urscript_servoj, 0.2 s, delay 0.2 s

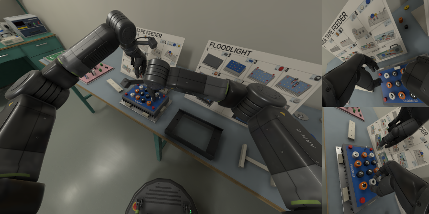R joints 92 9 -79 95 -131 88 -115, 527 76 73, 1 -3 -100, 96 27 0, 11, tips 14 28 125, 15 62 126, 7 45 63, -10 43 56, -22 42 51. L joints 97 28 -68 79 65 -91 30, 618 150 142, -15 14 -98, -96 22 18, 27, tips 15 -26 124, 23 -68 125, 6 -68 125, -10 -40 66, -21 -39 60. Torso joints 196. Base. Head 4 42. Camera 149 7 454, 64 5 -77, 7 -100 -1
servoj([1.5999, 0.1566, -1.3704, 1.6494, -2.2822, 1.5319, -2.0022]) # right
rq_move(227) # right
set_thumb([0.014, 0.028, 0.125]) # right
set_index([0.015, 0.062, 0.126]) # right
set_middle([0.007, 0.045, 0.063]) # right
set_ring([-0.010, 0.043, 0.056]) # right
set_little([-0.022, 0.042, 0.051]) # right
servoj([1.6973, 0.4959, -1.1913, 1.3808, 1.1401, -1.5906, 0.5321]) # left
rq_move(184) # left
set_thumb([0.015, -0.026, 0.124]) # left
set_index([0.023, -0.068, 0.125]) # left
set_middle([0.006, -0.068, 0.125]) # left
set_ring([-0.010, -0.040, 0.066]) # left
set_little([-0.021, -0.039, 0.060]) # left
set_torso([0.196])
set_base([0.000, 0.000, 0.0000])
set_head([0.0707, 0.7316])

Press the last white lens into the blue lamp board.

servoj([1.6332, 0.1881, -1.3435, 1.6890, -2.2468, 1.5813, -1.9837]) # right
rq_move(200) # right
set_thumb([0.015, 0.021, 0.124]) # right
set_index([0.015, 0.071, 0.125]) # right
set_middle([0.007, 0.043, 0.067]) # right
set_ring([-0.010, 0.042, 0.059]) # right
set_little([-0.021, 0.041, 0.054]) # right
servoj([1.6966, 0.4947, -1.1918, 1.3790, 1.1397, -1.5900, 0.5315]) # left
set_index([0.023, -0.067, 0.125]) # left
set_middle([0.006, -0.067, 0.125]) # left
set_little([-0.021, -0.039, 0.059]) # left
